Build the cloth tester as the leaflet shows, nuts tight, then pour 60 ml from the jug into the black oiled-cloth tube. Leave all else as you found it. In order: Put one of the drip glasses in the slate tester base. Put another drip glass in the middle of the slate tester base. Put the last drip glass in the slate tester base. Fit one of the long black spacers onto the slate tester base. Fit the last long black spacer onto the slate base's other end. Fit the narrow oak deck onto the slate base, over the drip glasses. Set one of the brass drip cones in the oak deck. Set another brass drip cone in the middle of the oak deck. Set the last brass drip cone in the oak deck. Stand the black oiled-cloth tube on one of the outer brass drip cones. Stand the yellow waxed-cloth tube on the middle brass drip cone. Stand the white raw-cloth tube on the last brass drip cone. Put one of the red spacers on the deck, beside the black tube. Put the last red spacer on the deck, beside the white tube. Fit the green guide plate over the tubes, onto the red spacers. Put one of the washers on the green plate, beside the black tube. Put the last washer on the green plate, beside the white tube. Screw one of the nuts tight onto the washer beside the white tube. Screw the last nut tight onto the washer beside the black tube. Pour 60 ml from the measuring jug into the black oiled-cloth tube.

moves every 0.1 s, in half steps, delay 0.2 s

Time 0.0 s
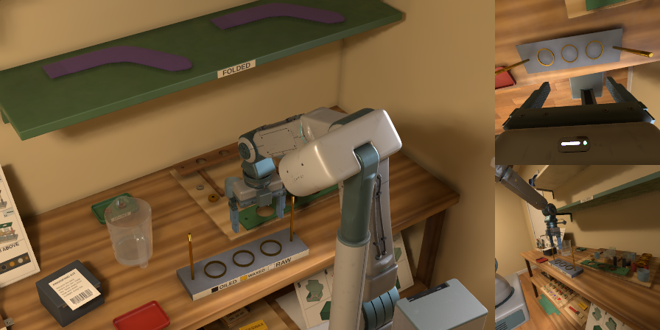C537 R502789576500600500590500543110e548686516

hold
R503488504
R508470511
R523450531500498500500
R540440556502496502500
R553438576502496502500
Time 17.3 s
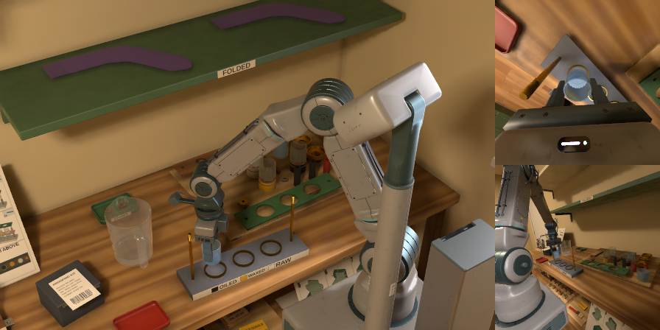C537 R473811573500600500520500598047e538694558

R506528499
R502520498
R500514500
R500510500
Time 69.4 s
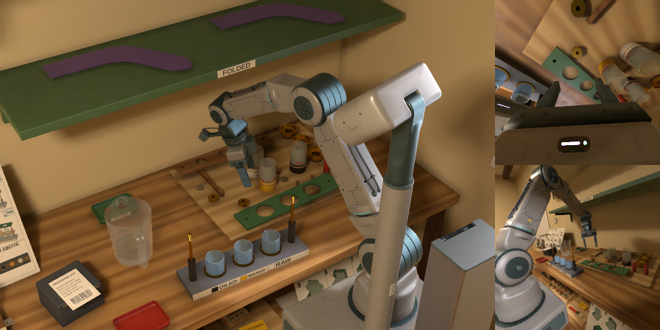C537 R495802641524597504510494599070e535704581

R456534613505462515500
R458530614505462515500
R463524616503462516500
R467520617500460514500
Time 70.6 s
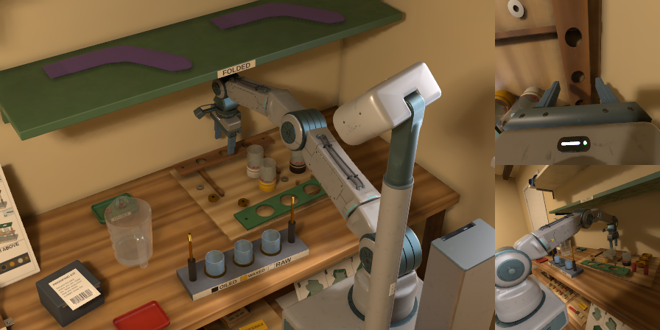C537 R477816698493599512449486585070e531749619

hold
hold
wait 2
R496514501500498500500
R494530503
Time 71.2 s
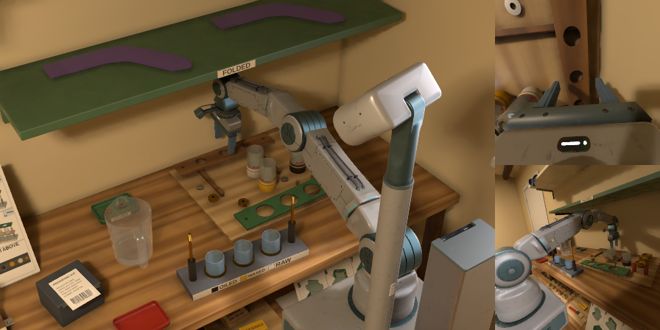C537 R477816698493599512449486585070e531750619

R494544503498498500500
R499546504
R500538502
R500526500
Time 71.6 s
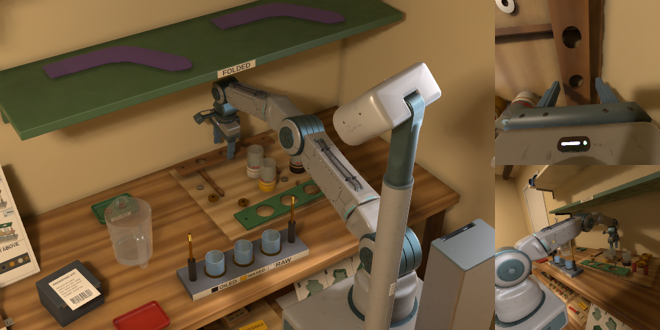C537 R476824699493599511448486584070e530755620

R500512500
hold
hold
R500498500500500500479
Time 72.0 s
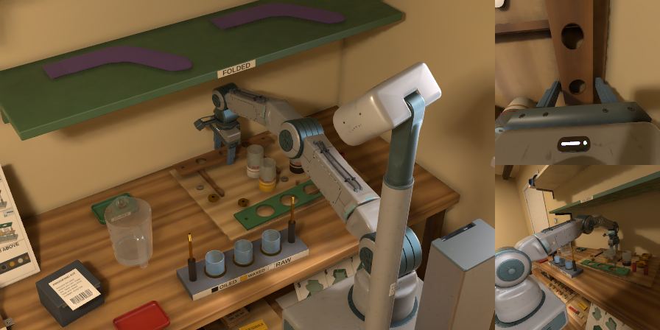C537 R476827699493599512448486584070e530757621

hold
hold
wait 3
R500482500
R500462498502500502500
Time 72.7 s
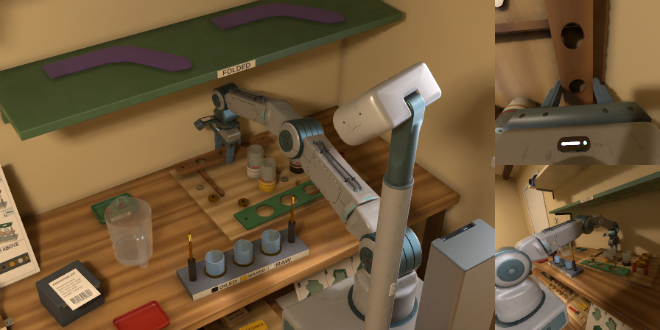C537 R476827699493599511448486584058e530757621

R502434489511500506500
R505418481518500511500
R509412470527500516500
R510424462532500519500
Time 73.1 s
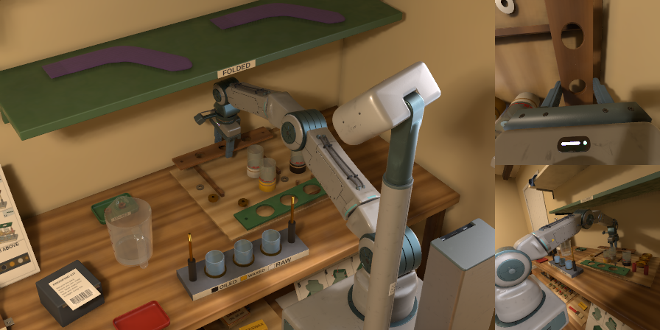C537 R477816698489598518449479583058e534742617

R512434453534502521500
R517440442532502521500
R524446423525500516500
R529452406516500512500
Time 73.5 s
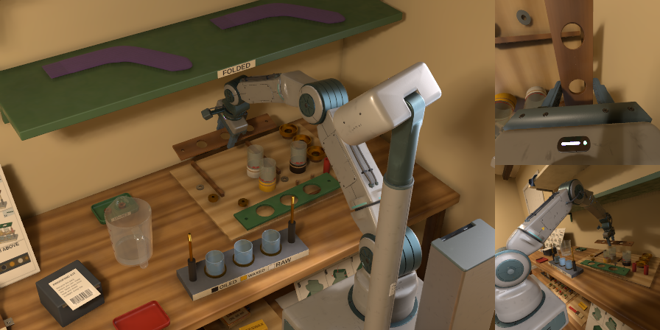C537 R479802689476589540454454576058e543715602

R533462395509502505500
R536472390
R536478387
R538480386498502498500
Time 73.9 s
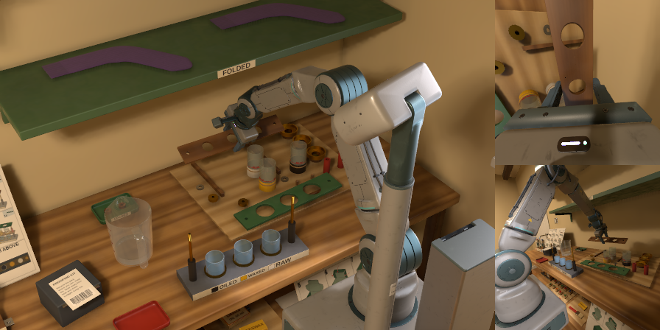C537 R485794669472583548458445572058e549699583

R537482384493502497500
R537486384489502494500
R539488384482502489500
R539488382475502486500
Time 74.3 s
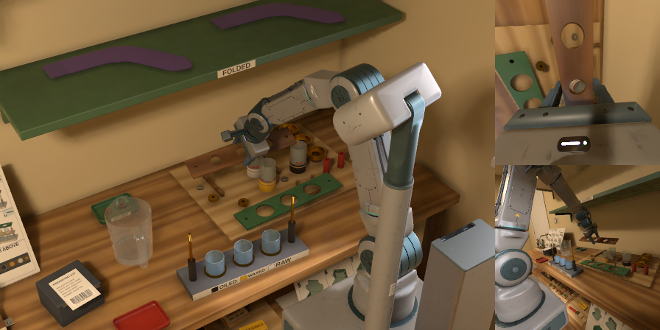C537 R493790646473585545458447574058e556690565

R538488386468502481500
R537490392464502480500
R531488406464500482500
R525486421469500483500
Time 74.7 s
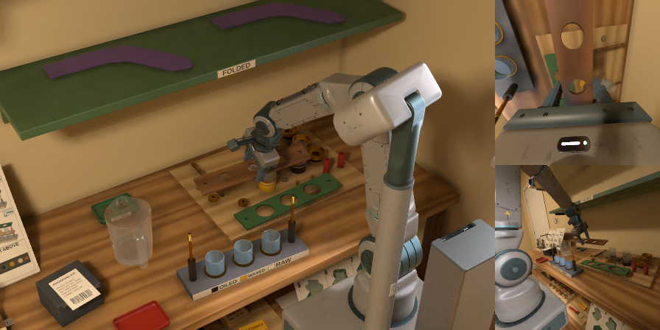C537 R501788624484594529454467583058e564686554

R519484444478500488500
R511486466484500490500
R503490483
hold
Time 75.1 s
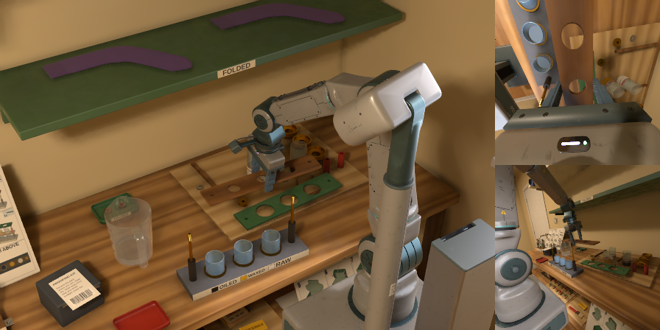C537 R505785611492599514453484587058e566686550

hold
hold
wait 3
R493500481
R484500462
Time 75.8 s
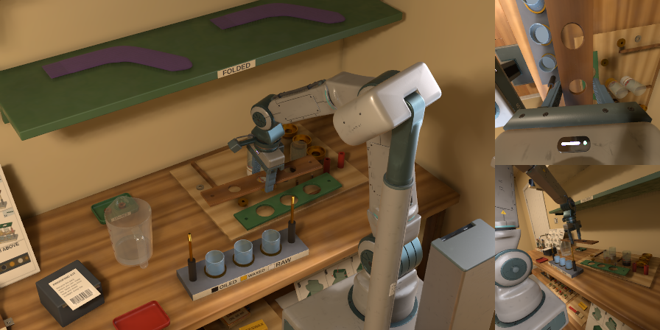C537 R505784611493599512452486587058e566686551

R474500443
R471500438
R470500432
R470500432498500500500
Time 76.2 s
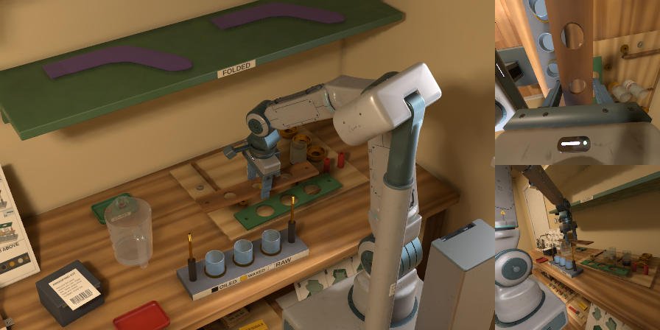C537 R502785603493599512452486587058e567685548

R470500432
R471502436
R477504445
R481506459
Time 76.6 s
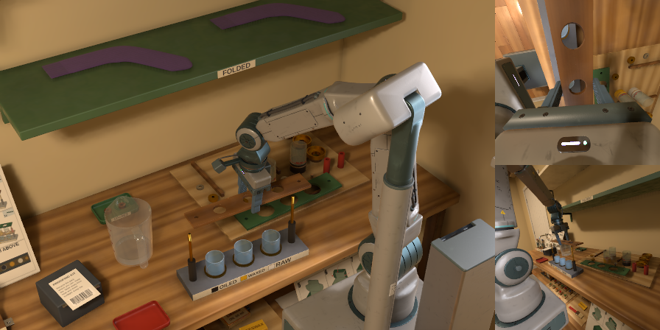C537 R496785589493599512452486587058e567685545

R490510477
R497512492
R500514500
R500512502
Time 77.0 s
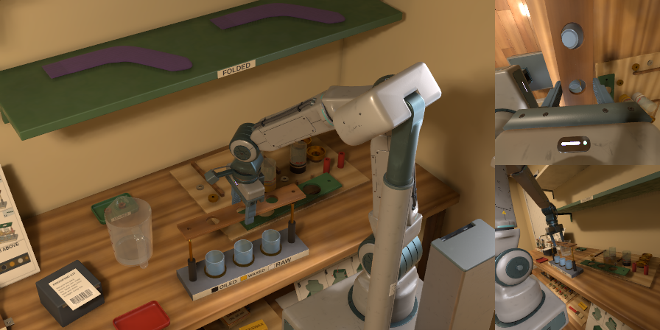C537 R492787582493599512452486587058e567685545

R500512500
R500510500
R502508500
R502504500
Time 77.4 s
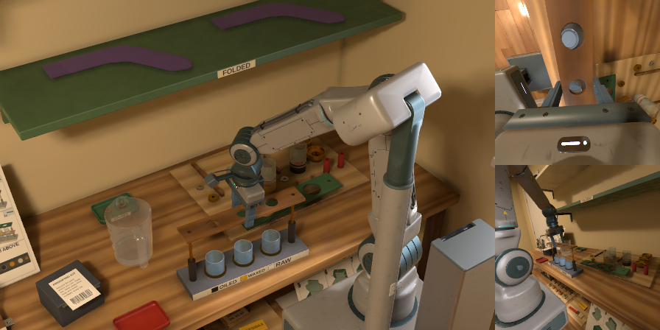C537 R492789582493599512453486587058e565685546

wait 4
R500500500500500498500
hold
R500500502
hold
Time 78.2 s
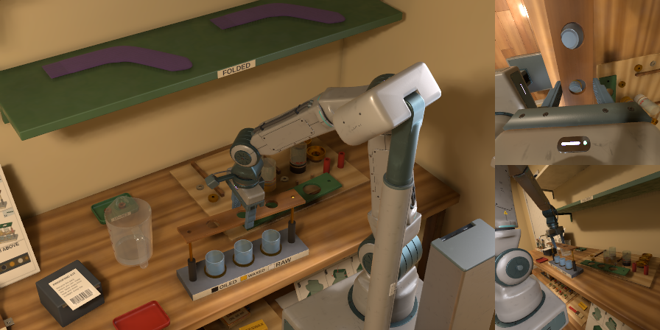C537 R492790582493599511453487587058e565685546

hold
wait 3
R500502500502502498500
hold
R500504500501500496500
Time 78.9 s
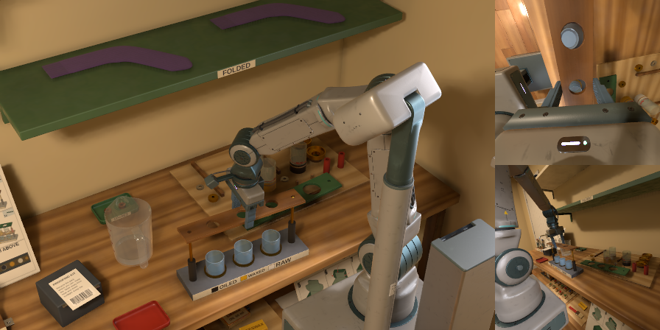C537 R492790582493599511453487587058e565686546

R502502500501500496500
R502502500502500498500
R500500500
hold
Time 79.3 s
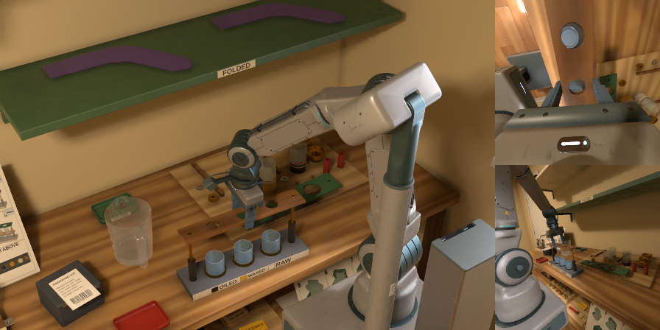C537 R492791582496599513453487587058e564686547

hold
hold
R500502500505500503500
R500506498509500505500
R502510498513500506500
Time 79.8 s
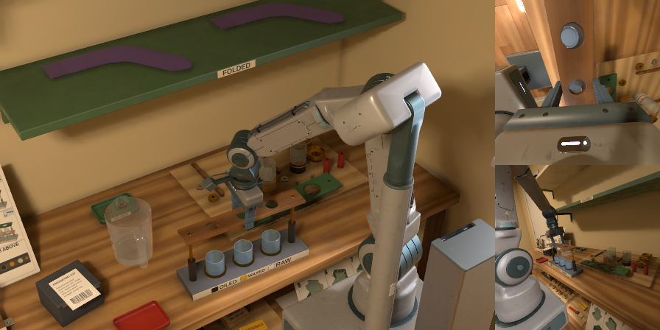C537 R492791582496599513453487587058e564686547

R502510498513500506500
R502516498
R501520496502500502500
R501522496
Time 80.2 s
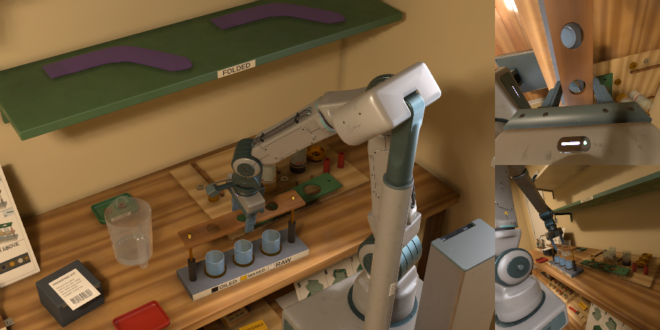C537 R492793583491597522453476585058e565685545

R501518496
R504512497
hold
hold
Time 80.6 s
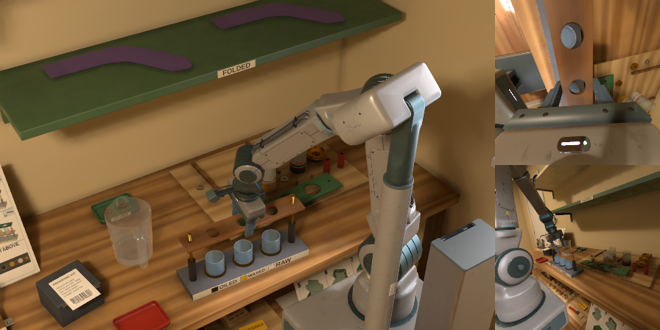C537 R492797583491597522453476585058e563686547

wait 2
R501504496493500497500
R502512498489500496500
R502528498487500494500
R502542500487502492500
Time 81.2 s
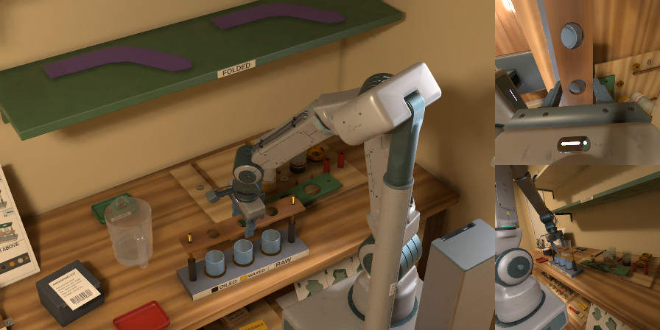C537 R492798582493598519453480586058e562686548

R502550500
R500552500
R500540498
R500528500e481506505
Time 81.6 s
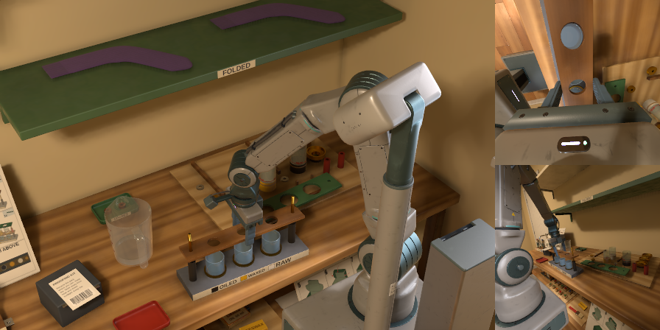C537 R492806582496599513453487587058e557688553

R502514500
hold
R502500500
hold
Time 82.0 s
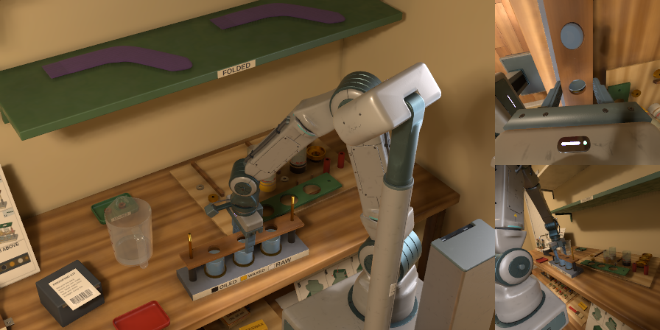C537 R492811582496599513453486587058e552689555

hold
R500500500500500500510
hold
hold
hold
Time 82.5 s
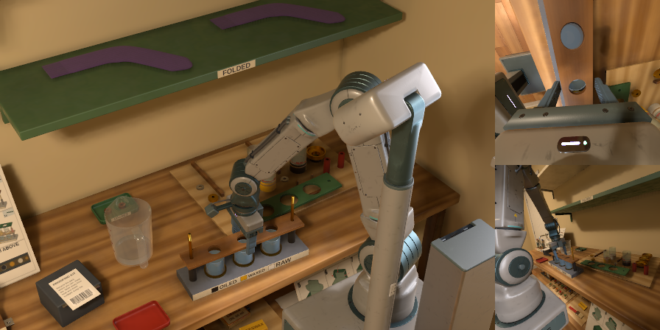C537 R492811582496599513453486587068e552689555

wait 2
R500480500
R503462504
R515448518498506500500
R528450536496514503500
R541460564497524505500
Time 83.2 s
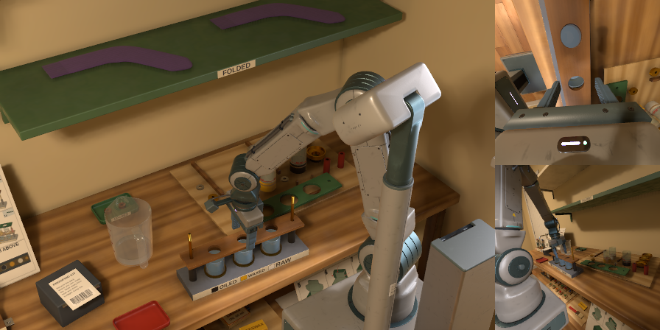C537 R493806583496599513453486587068e555688554

R551476585495530507500
R551490599495532507500
R546496606495534507500
R538498607495534507500
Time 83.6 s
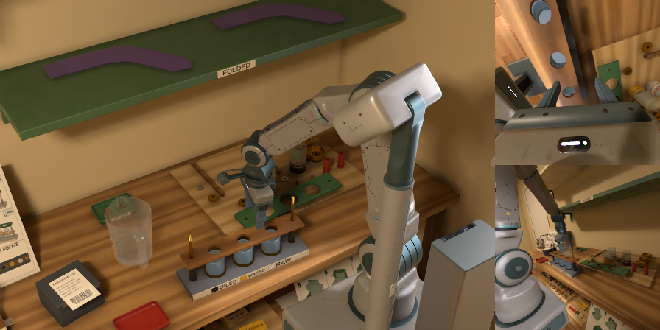C537 R501799596494599510469488594068e562687551

R535500610495534507505
R531500610497534509500
R529502611499534508500
R525502611499534508500
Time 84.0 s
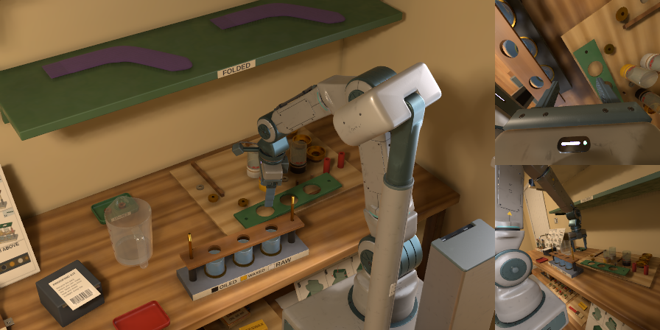C537 R509798621491599508496491600073e561688561

R521502614499534508500
R519502614500534510500
R519502612500534510500
R519504612500534510500
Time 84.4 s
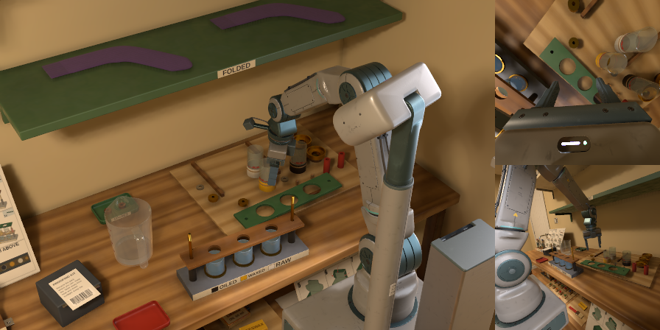C537 R513799640488599510517492598073e559691570

R517506615502536510500
R515508615502536510500
R515508615504534510500
R517514615504534510500
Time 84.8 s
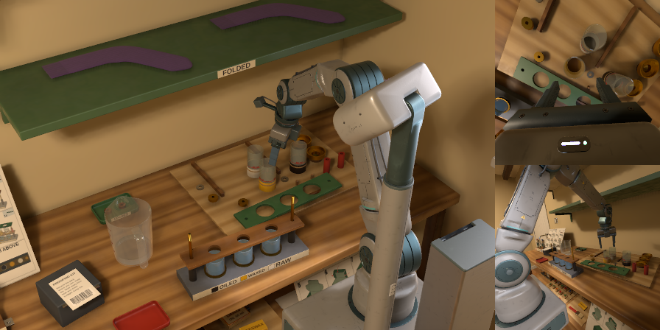C537 R517800663483598513541495591073e557698584

R517520613503534508500
R516526611503534508500
R515528611506532509500
R516528611506534509500
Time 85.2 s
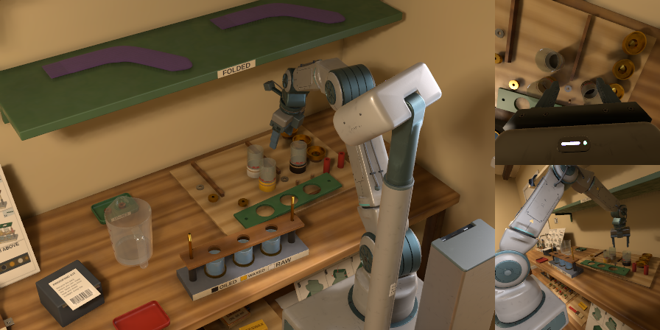C537 R520803689482596519563497577073e554710601

R519528612506534509500
R519530612505534507500
R522532610507532507500
R520532596507530507500
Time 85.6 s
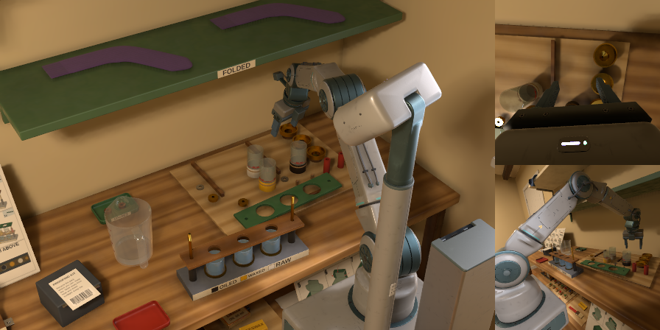C537 R523808709481595526578499563073e553721611

R519532580507526505500
R511528553505516503500
R505524530502508502500
R502514512502504502500
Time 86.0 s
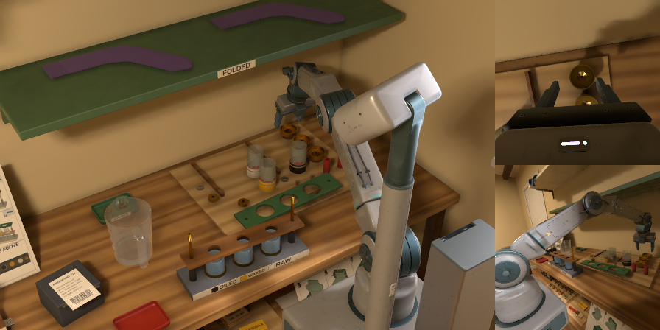C537 R528815727483593533589500546073e553738623

hold
hold
hold
R500500500
